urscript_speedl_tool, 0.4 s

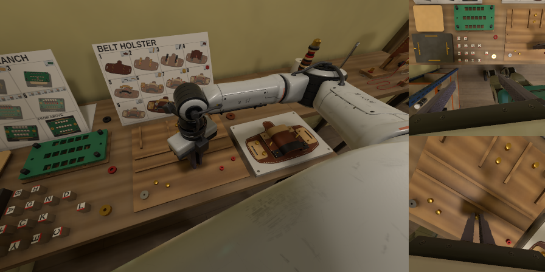R -28 459 246, 0 100 0, 77 0 64, 13. L -378 160 0, 0 100 0, 90 0 43, 128. Base. Head -25 52. Camera 474, 0 79 62, 100 0 0

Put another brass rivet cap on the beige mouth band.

speedl(in_tool([0.000, 0.000, -0.066, 0.00, 0.00, 0.00]), a=5) # right
rq_move(255) # right
speedl(in_tool([0.000, 0.000, 0.000, 0.00, 0.00, 0.00]), a=5) # left
rq_move(0) # left
set_base([0.000, 0.000, 0.000])
set_head([0.00, 0.00])
